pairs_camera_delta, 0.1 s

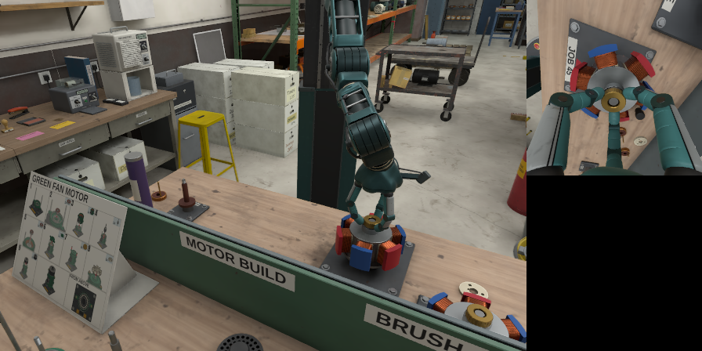R 254 102 819, 3 88 47, -67 37 -64, 34, tips 0 -26 152, 21 12 153, -22 13 153. Base. Camera 1383, -3 -88 -47

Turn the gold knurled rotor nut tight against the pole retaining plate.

position x=+0 y=+0 z=+0 rotation rx=+0.4 ry=+16.5 rz=+9.4 grip=-16 thumb thumb_x=+0 thumb_y=+16 thumb_z=-7 index index_x=-21 index_y=-12 index_z=-12 middle middle_x=+21 middle_y=-12 middle_z=-11 | base forward=+0 left=+0 turn_left=+0.0
